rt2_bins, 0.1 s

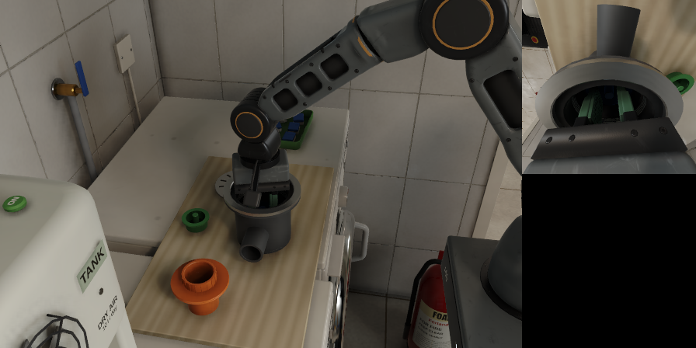R 513 -84 936, -1 0 -100, 97 25 -1, 26. Base. Camera 359 606 1511, 18 -79 -58, -98 -19 -4

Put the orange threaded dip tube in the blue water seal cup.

0 129 129 143 128 128 128 169 128 128 128
